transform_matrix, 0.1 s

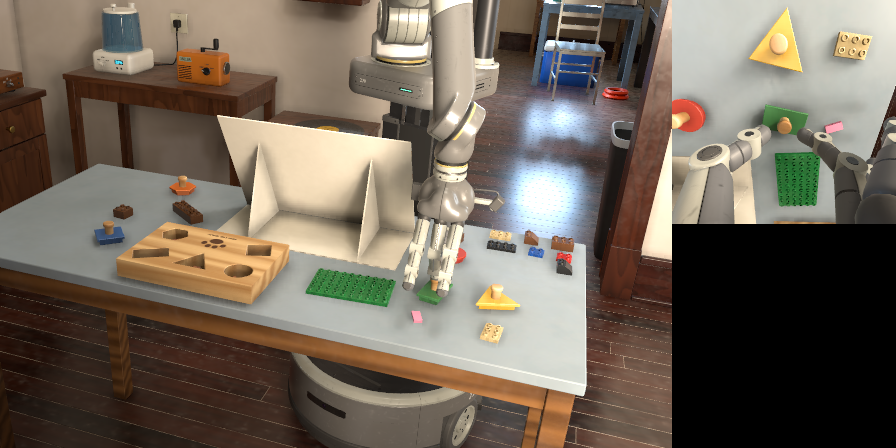R 466 396 73, 0 0 -100, 94 34 0, 35, tips 0 -30 176, 30 125 157, 0 28 179, -30 122 159. Camera 1524 977 677, -72 -57 -41, -64 77 5
matrix: -0.344 0.939 -0.004 0.466 0.939 0.344 -0.002 0.396 -0.001 -0.004 -1.000 0.073; gripper: 0.035; thumb: 0.000 -0.030 0.176; index: 0.030 0.125 0.157; middle: 0.000 0.028 0.179; ring: -0.030 0.122 0.159

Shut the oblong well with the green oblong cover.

matrix: -0.344 0.939 -0.004 0.466 0.939 0.344 -0.002 0.396 -0.001 -0.004 -1.000 0.070; index: 0.030 0.124 0.158; ring: -0.030 0.125 0.156
